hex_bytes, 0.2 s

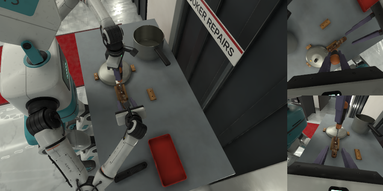R -72 843 460, -25 57 78, 95 0 31, 54. L -103 758 563, 0 100 0, -19 0 -98, 29. Base. Camera 971, 2 86 51, 100 -2 0

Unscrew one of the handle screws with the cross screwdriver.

800800800800800800935800800800806804D9FDA3800800800
